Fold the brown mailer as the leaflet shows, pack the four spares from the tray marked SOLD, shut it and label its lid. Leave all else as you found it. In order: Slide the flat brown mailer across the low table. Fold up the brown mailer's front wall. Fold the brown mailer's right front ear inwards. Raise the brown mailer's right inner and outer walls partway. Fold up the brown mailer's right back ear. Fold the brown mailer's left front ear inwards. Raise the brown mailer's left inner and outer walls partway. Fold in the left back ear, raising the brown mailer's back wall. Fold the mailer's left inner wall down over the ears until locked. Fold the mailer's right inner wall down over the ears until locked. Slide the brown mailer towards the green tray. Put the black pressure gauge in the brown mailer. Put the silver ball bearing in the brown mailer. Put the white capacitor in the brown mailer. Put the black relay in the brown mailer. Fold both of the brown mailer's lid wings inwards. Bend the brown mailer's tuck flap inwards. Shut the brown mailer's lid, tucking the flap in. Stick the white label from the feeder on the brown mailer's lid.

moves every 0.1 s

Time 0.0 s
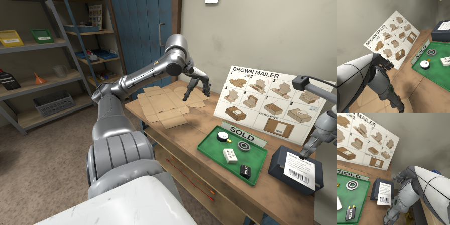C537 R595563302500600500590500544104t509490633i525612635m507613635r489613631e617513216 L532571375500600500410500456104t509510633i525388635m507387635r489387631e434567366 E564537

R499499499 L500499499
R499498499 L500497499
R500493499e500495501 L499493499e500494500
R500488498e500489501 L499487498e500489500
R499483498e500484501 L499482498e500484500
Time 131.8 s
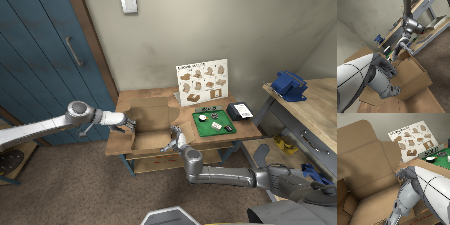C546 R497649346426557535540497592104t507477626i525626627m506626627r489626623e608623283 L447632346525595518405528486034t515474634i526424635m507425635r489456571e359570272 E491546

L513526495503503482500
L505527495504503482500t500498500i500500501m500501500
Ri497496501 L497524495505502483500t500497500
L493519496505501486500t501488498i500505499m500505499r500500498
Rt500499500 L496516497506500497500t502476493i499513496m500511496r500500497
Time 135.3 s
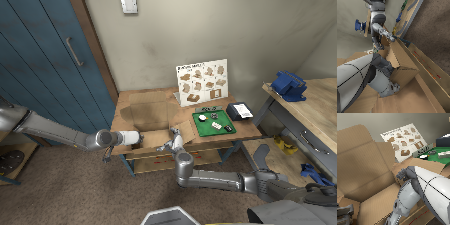C546 R494651347431557545554499584104t507477626i521624627m506626627r489626623e597630281 L451653345486585552402497478019t516467633i524431634m506432633r489454561e376546299 E491546

Ri503502500 L496509499501506492500t504466484i499515495e468543464
R499499500t500499500i503501500 L496508499501506490500t504466485
Ri504500500 L497509499501507490500t504466485
L497509499501507492500t504467485
Rt500501500i503500500 L494508499501504494500t503468486
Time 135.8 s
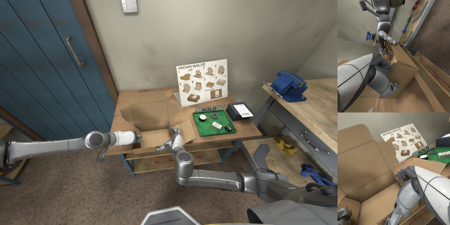C546 R494651347432557545554499584104t507475626i525626627m506626627r489626623e598630282 L451653345508583555402515490017t516464632i525429635m506432634r489454561e362575273 E491546

L496508499t503470487
Lt503471488
Ri500499500 Lt503472488
Lt503472488
Lt503472487
Lt503472487
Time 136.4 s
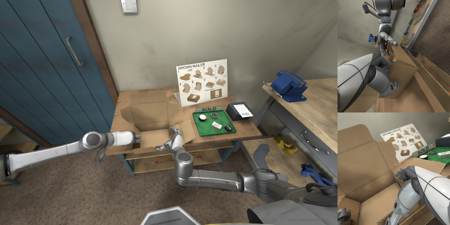C546 R494651347432557545554499584104t507477626i526626626m506626627r489626623e598630282 L450654345511583555402518492016t517461631i525428635m507431634r489454561e361582267 E491546

Ri499499500 L501509499499500502500t503472488
L502512499498497505500t503472488
L506515498497495507500t503472488
Ri500499501 L505517498497495509500t503472487
R501501501500500500500i500499501 L502521498496493512500t503470487
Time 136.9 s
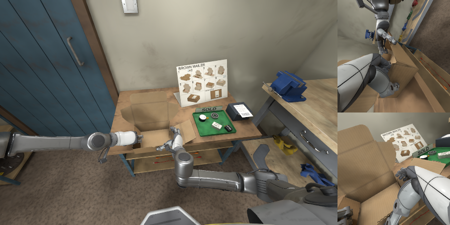C545 R494651348432557545554498584104t507477626i525626626m506626627r489626623e598630282 L452654346501583555402510486016t516464632i525431634m506433633r489454561e366561286 E491546

L499525499495492514500t503469486
L496524499496495511500t503468486
L494522499497498504500t504467486i499513497
Ri500501500 L493519499498502498500t504466486
Rt500499500 L493516498499504494500t504466486
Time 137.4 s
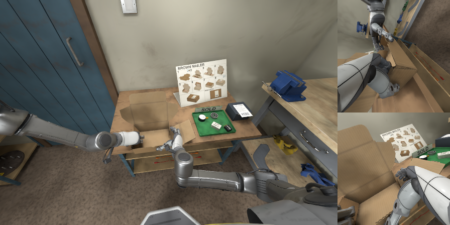C545 R493651348432557546554498584104t507477626i525625627m506626627r489626623e597630282 L451655346488584553402500479017t516467633i524433633m506434632r489454561e374550298 E491546

L495514498499505492500t504467486
Ri500499500 L496512498499506492500t503467486
L496510498500505493500t503468486
L496509499500504495500t503468486
L495508499501503496500t503469487i499515495
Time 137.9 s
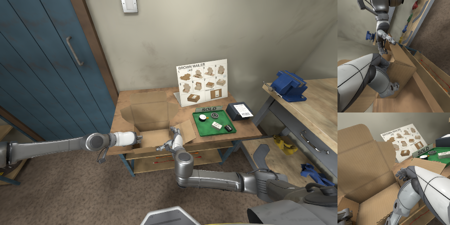C545 R494651347432557545554498584104t507476626i525626626m506626627r489626623e598630282 L451655345507584554402515490015t517463632i524430634m506433633r489454561e362576273 E491546

Rt500501500 L496508499t503470487
Lt503471487
Lt503472488
L499507499t503473488
Ri500499501 Lt503473488
Lt503473488
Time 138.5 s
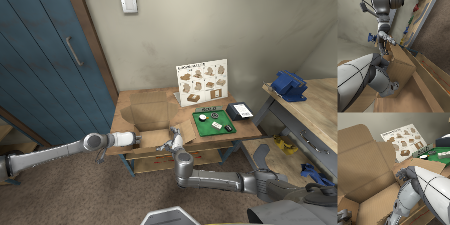C546 R494651347432557545554498584104t507477626i525626626m506626627r489626623e598630281 L450655345510583556402517491015t517461631i525429635m507431634r489454561e361584266 E491546

L500507499499500501500t502476490i498515495m499512495
L500507499498499503500t501481493i499513496m499510496
L505507499498498505500t501483494i499512497m500508497
L504507499498497505500t501484494i500511497
L502506498498496506500t501483494m500506497
